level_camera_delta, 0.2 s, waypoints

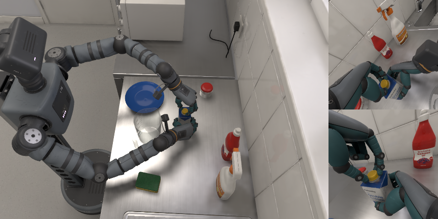R 85 1005 594, 1 57 82, 100 0 -1, 49, tips 16 16 124, 22 79 125, 4 80 126, -12 80 122, -27 83 110. L 84 922 590, 0 100 0, -90 0 43, 17, tips 9 -30 124, 24 -61 125, 5 -63 125, -10 -43 55, -22 -41 51. Camera 1059, -1 84 54, 100 1 0

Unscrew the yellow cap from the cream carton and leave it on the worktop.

R499505501500500500485t500540487i499479495m500489498r501494499l500500500 L500500498500487500485t515462482i496518492m501518492r500500500l500500500
